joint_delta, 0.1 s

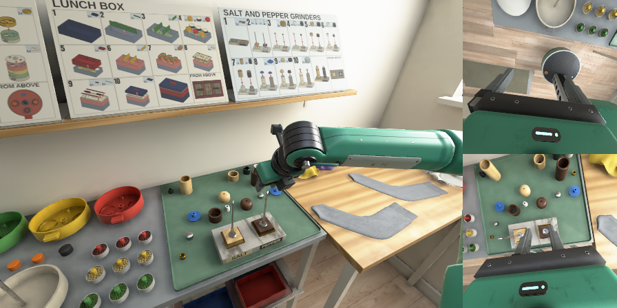R joints 116 68 -103 135 -102 79 68, 497 -285 215, 50 0 -87, 0 -100 0, 36. L joints 138 80 -97 128 123 -116 55, 335 382 336, 0 0 -100, 0 -100 0, 110. Torso joints 602. Base. Head -22 30. Camera 137 -34 568, 80 -32 -50, -37 -93 0

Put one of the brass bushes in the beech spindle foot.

R520455501519517514561500 L500500500499500499500500 B500500500 E500500
